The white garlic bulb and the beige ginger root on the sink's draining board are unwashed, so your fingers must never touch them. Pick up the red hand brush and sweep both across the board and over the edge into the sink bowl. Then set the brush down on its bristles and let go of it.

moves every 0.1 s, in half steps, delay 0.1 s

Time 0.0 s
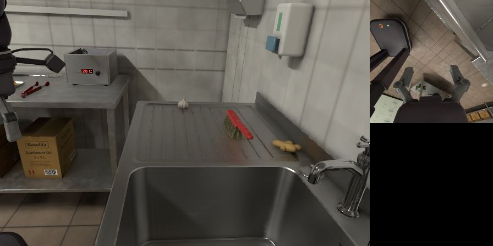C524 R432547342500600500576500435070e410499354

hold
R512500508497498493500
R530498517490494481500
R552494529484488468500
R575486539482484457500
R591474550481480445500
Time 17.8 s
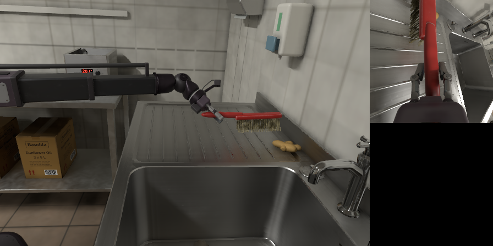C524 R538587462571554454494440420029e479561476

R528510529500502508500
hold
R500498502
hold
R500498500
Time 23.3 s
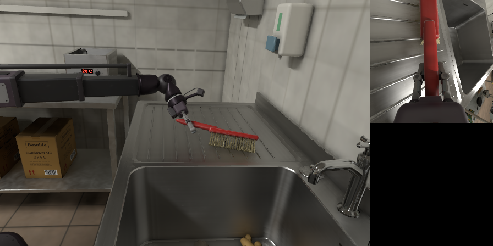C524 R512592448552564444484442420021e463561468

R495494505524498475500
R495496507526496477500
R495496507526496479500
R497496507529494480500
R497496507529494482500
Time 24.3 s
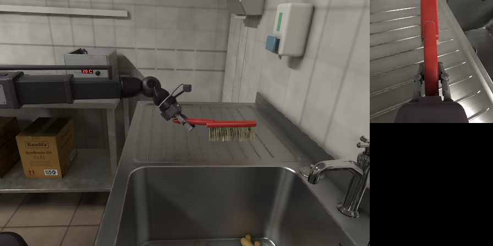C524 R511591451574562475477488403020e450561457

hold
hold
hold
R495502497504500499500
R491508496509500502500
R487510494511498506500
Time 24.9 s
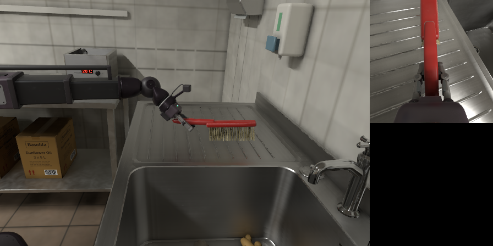C524 R511591451575562477478490403020e450561456

R487510494512498508500
R489510494507500507500
R491508496505500505500
R494504499503500504500
R496500499
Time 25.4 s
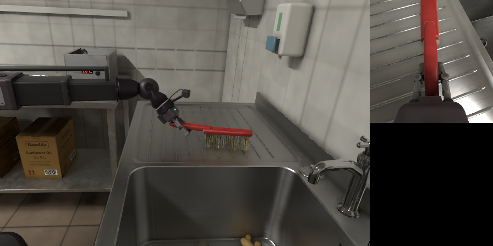C524 R508595450570569483479497402020e449561452

R498500500500500500500
hold
hold
R500500500500500502529
hold
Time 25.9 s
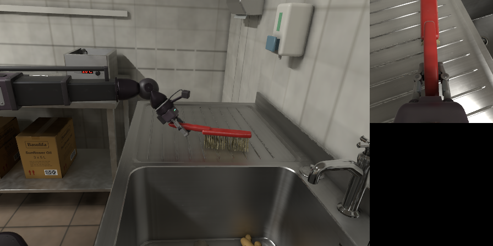C524 R507595450569570484479498402020e449561452

hold
hold
hold
hold
R498498500500500498520
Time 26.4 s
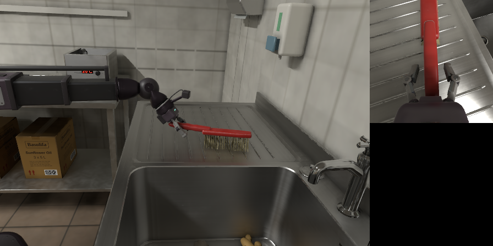C524 R507595450569571484479498402050e449561452

R492492502499500494500
R481488506498500490500
R465484509496500489500
R445486513496500491500
R426490518498500492500
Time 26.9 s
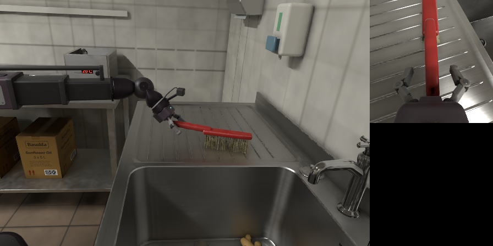C524 R503593451573566483479497402070e443561453

R409494524
R399498523
R399500523
R401500523
R415500522
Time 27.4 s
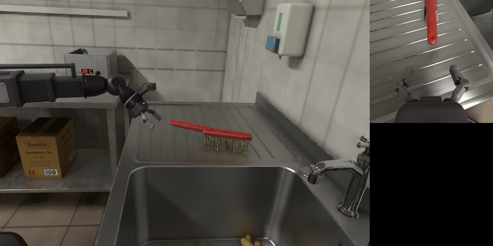C524 R479592457575564482479497402070e418561458

R436500516
R461500509
R482500503
hold
hold
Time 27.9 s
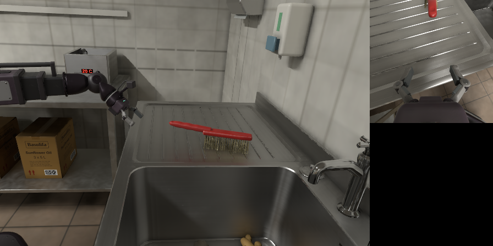C524 R464592460575563482479497402070e403561460

hold
hold
hold
hold
hold
hold
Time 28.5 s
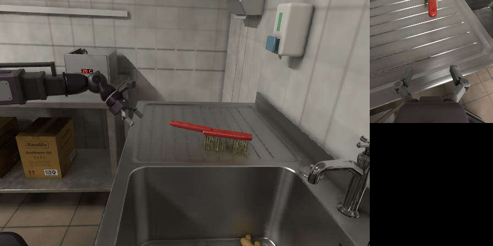C524 R464592461575564482479497402070e403561460

hold
hold
hold
hold
hold
hold
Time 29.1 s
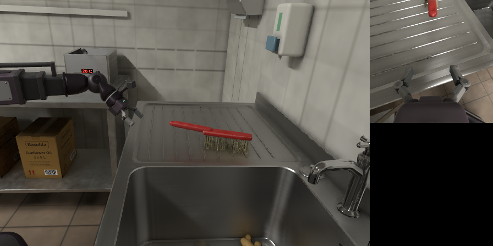C524 R464592461575564482479497402070e403561460

done
